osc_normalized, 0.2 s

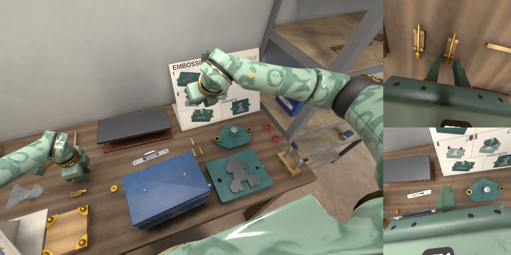R 508 -199 1086, 50 3 -87, 6 -100 0, 0. L 512 257 840, -1 1 -100, 100 -2 -1, 29. Base. Camera 101 -26 1500, 58 -21 -78, -34 -94 0

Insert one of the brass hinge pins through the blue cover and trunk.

[0.000, 0.000, 0.000, 0.000, 0.000, 0.000, 1.00, 0.000, -0.003, 0.000, 0.006, -0.001, -0.001, 0.48, 0.000, 0.000, 0.000]
